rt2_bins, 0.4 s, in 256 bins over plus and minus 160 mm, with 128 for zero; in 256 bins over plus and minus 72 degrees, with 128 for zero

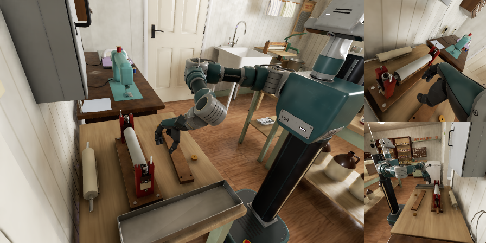R 574 -109 912, 20 1 -98, 38 -92 7, 40, tips 15 19 125, 24 74 125, 6 74 125, -10 40 66, -21 39 60. Base. Camera 765 343 1339, -40 -74 -55, -90 42 10

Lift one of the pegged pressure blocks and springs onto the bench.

0 165 167 146 137 123 95 148 128 128 128 128 128 128 128 128 128 128 128 128 128 128 128 128 128 128
